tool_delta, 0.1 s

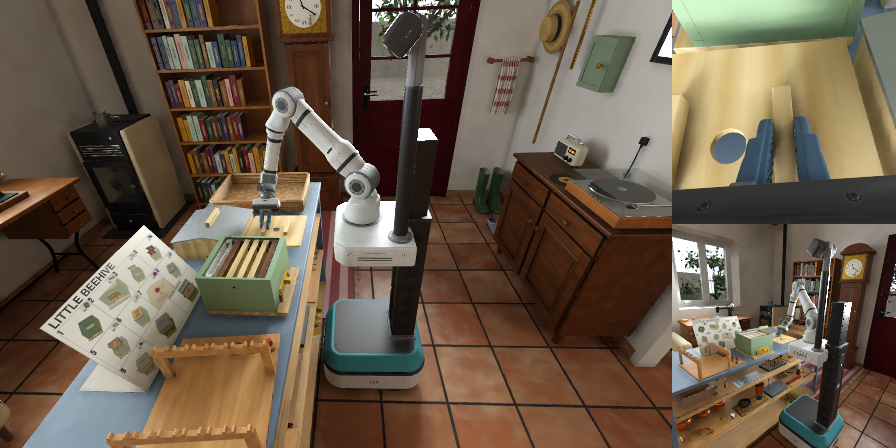R -333 737 1118, -3 62 -78, -100 0 4, 16. Base. Camera 1647, -2 55 84, 100 4 0

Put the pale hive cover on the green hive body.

R562489469500500500485
